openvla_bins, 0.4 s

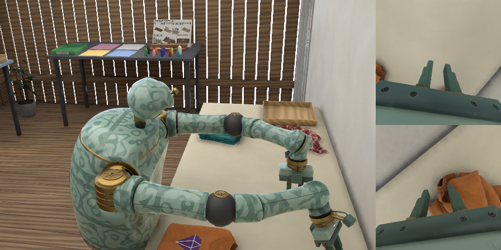R 444 392 1171, 39 91 15, -56 36 -75, 40. L 374 258 1401, 1 95 31, 99 5 -16, 24. Base. Camera 919, -3 -92 -40

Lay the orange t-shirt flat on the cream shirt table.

133 139 129 128 128 128 92 128 128 128 128 128 128 56 128 128 128
